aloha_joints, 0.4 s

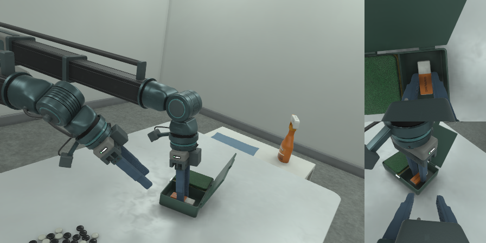R joints -17 181 184 32 -53 -46, 890 195 93, 45 58 -68, 79 -61 1, 40. L joints 7 229 232 -1 -81 9, 940 291 20, 14 4 -99, 29 -96 0, 21. Torso joints 518. Camera 1250 -214 449, -53 77 -36, 78 61 15
[0.129, 0.229, 0.232, -0.023, -1.420, 0.165, 0.27, -0.301, 0.181, 0.184, 0.551, -0.924, -0.804, 0.51, 0.518]

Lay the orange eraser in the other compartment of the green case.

[0.129, 0.229, 0.232, -0.022, -1.420, 0.164, 0.43, -0.301, 0.181, 0.185, 0.550, -0.924, -0.803, 0.50, 0.517]
